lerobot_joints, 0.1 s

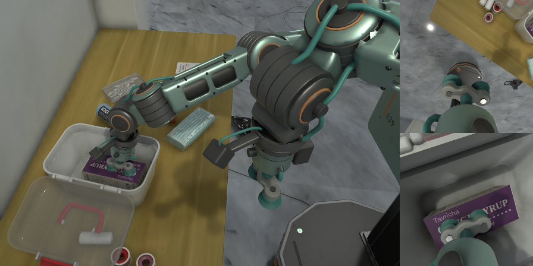R joints 98 -9 28 29 37 -47 92, 771 -100 795, 25 8 -97, 88 -44 19, 40. L joints 153 17 47 92 71 -57 159, 497 184 1105, 2 -1 -100, 12 -99 2, 40. Torso joints 549. Camera 621 478 1553, -7 -67 -74, -100 10 0
{"right_j1.pos": 98.1, "right_j2.pos": -8.8, "right_j3.pos": 28.1, "right_j4.pos": 29.1, "right_j5.pos": 37.3, "right_j6.pos": -46.8, "right_j7.pos": 92.4, "right_grip.pos": 100, "left_j1.pos": 152.9, "left_j2.pos": 17.2, "left_j3.pos": 47.3, "left_j4.pos": 92.5, "left_j5.pos": 71.4, "left_j6.pos": -57.2, "left_j7.pos": 158.9, "left_grip.pos": 100, "t1.pos": 549.3}

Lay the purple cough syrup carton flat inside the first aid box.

{"right_j1.pos": 99.1, "right_j2.pos": -8.3, "right_j3.pos": 29.2, "right_j4.pos": 30.6, "right_j5.pos": 37.7, "right_j6.pos": -45.8, "right_j7.pos": 92.1, "right_grip.pos": 100, "left_j1.pos": 152.9, "left_j2.pos": 17.2, "left_j3.pos": 47.3, "left_j4.pos": 92.5, "left_j5.pos": 71.4, "left_j6.pos": -57.2, "left_j7.pos": 158.9, "left_grip.pos": 100, "t1.pos": 549.3}
